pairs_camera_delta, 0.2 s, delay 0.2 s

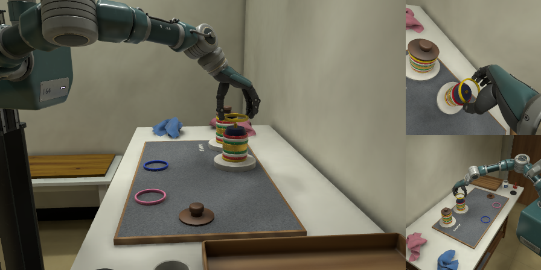R 90 -57 938, 3 97 25, 95 -10 31, 66, tips 14 7 124, 21 87 126, 4 87 125, -12 82 121, -28 84 109. Camera 361, 0 -96 -27

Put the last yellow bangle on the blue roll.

position x=+0 y=+14 z=+5 grip=-15 thumb thumb_x=+2 thumb_y=+11 thumb_z=+0 index index_x=+0 index_y=-9 index_z=+0 middle middle_x=+0 middle_y=-2 middle_z=+0 ring ring_x=+0 ring_y=+0 ring_z=+0 little little_x=+0 little_y=+1 little_z=+0
